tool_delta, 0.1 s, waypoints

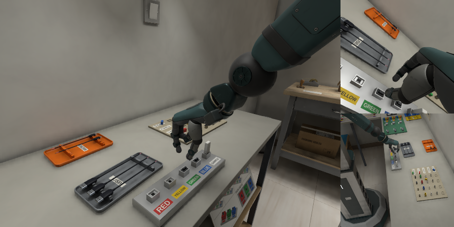R 46 246 406, -3 100 3, -69 -4 73, 8, tips 15 30 125, 15 64 125, 7 42 73. Base. Camera 328, 2 35 94, 100 -5 0

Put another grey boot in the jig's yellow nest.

R507605483504499498499t500500500i500499500m500500500 B501500500
